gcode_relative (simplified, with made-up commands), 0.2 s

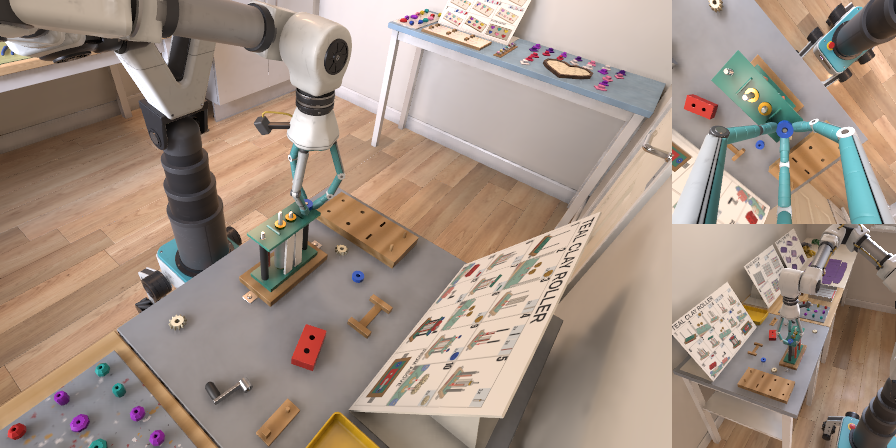R 475 -25 150, 0 1 -100, -30 95 0, 17, tips 0 -16 198, 16 10 198, -8 6 198. Base. Camera 835 -450 637, -41 60 -69, 76 64 10

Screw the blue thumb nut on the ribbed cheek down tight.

G91 G1 X0.1 Y-0.4 Z-0.2 A0.0 B0.0 C-5.3 S2.0
M100 (index) 0.1 -0.9 0.3
M100 (middle) -1.1 1.3 0.8
